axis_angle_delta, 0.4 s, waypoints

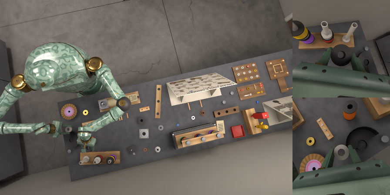R 436 -107 79, 21 49 -85, 92 -38 0, 44. L 599 40 165, 55 -27 -79, -43 -90 0, 56. Base. Camera 493 471 1405, -12 3 -99, 23 97 1

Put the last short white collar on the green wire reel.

right position: 0.0 0.0 0.0; rotation: 0.56 -0.83 0.07 0.1; gripper: 3.4
left position: 3.0 -4.5 3.4; rotation: -0.37 -0.89 -0.28 4.2; gripper: 4.6
base: 0.0 0.0 0.0
